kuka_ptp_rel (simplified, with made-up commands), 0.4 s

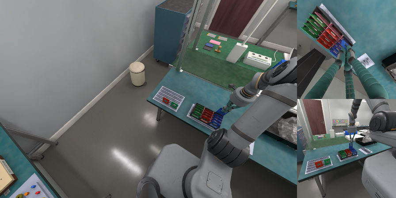R joints -2 9 34 109 -11 43 72, 573 -38 902, 0 0 -100, 100 0 0, 5. Torso joints 764. Base. Camera -3 207 1584, 45 30 -84, 56 -83 0

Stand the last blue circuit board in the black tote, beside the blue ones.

PTP_REL {A1 -0.59, A2 0.86, A3 5.77, A4 1.25, A5 2.32, A6 -8.27, A7 1.93}
GRIP(0.0)
